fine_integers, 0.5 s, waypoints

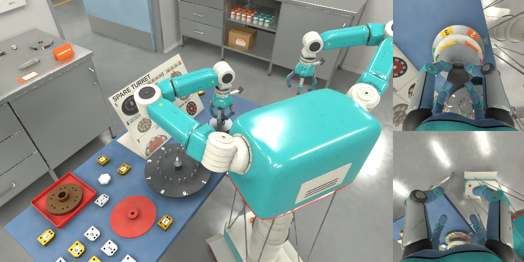R 337 -286 169, 0 0 -100, -71 71 0, 71, tips 0 -42 123, 42 0 123, 0 42 123, -42 0 123. L 339 110 135, 0 0 -100, -64 -77 0, 32, tips 0 22 122, 23 0 122, 0 -23 122, -22 0 122. Base. Camera -421 544 908, 66 -28 -70, -40 -91 -2
33669,-28613,16870,12016,-29008,-46,7123,0,-4232,12306,4199,0,12307,0,4231,12286,-4236,0,12287,33880,10996,13490,29508,-10679,31,3188,0,2232,12231,2314,0,12201,0,-2296,12215,-2225,0,12238,0,0,0

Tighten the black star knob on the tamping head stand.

33702,-28618,16845,12015,-29001,-50,7120,0,-4194,12362,4193,0,12260,0,4277,12231,-4266,0,12282,33957,11016,13550,19763,-24460,149,1701,0,-582,10527,-1235,0,9749,0,1392,9615,1578,0,9536,31,1,0
